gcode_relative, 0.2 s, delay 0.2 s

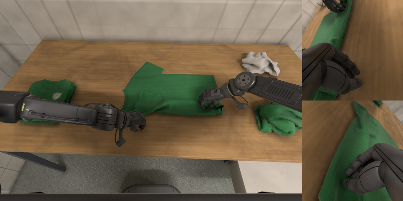R 487 -253 823, 0 0 -100, 20 98 0, 6, tips 13 30 104, 17 49 105, 3 49 105, -11 49 102, -23 51 92. L 374 51 829, 0 0 -100, -55 84 0, 6, tips 13 -30 104, 18 -49 105, 4 -49 106, -11 -49 102, -24 -51 92. Base. Head 0 55. Camera 126 -1 1394, 57 0 -82, 0 -100 0

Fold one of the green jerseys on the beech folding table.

T1 G91 G1 X0.0 Y0.4 Z-0.4 A0.0 B0.0 C0.0 S6.6
T2 G91 G1 X0.0 Y0.0 Z0.0 A0.0 B0.0 C0.0 S6.0
